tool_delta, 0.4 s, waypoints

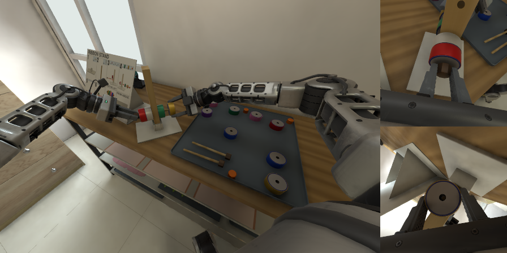R -79 320 478, -88 45 15, 25 70 -66, 56. L -232 318 422, 77 58 28, 35 -1 -94, 22. Base. Head -23 42. Camera 415, 0 67 74, 100 0 0

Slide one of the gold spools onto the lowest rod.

R487501515500500500490 L500500500500500500478 B500500500
